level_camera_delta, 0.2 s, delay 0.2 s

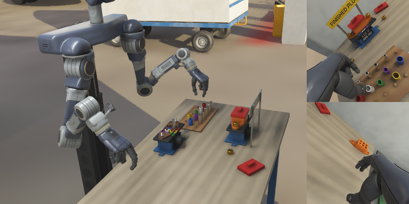R -156 661 980, 0 100 0, 88 0 -47, 69, tips 15 5 125, 24 88 126, 6 89 126, -10 40 66, -21 39 60. L 206 681 1627, -1 100 0, -76 0 65, 18, tips 15 -23 125, 15 -70 126, 7 -43 74, -10 -40 66, -22 -39 59. Base. Camera 1668, -3 40 92, 100 7 0

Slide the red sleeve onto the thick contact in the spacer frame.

R500500500500500500501t500500500i500500500m500500500r500500500l500500500 L532541564501505500501t500500500i500500500m500500500r500500500l500500500 B500500500
